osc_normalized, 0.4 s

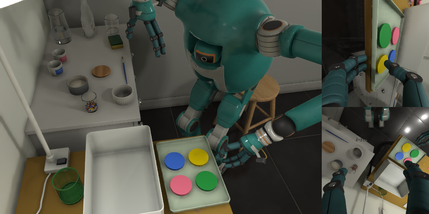R 438 -40 381, 0 0 -100, 0 100 0, 126, tips 0 -75 146, 12 74 147, -12 74 147. L 401 307 35, 62 -46 -63, 50 -38 78, 39, tips 0 29 146, 12 -27 146, -12 -27 146. Camera 964 548 857, -51 -50 -70, -69 72 -1

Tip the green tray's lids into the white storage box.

[0.000, 0.000, 0.000, 0.000, 0.000, 0.000, -1.00, 0.000, 0.000, 0.000, 0.000, 0.000, 0.000, 0.000, 0.000, 0.000, 0.035, -0.014, -0.050, 0.000, 0.000, 0.000, 0.37, 0.000, 0.000, 0.000, 0.000, 0.000, 0.000, 0.000, 0.000, 0.000]
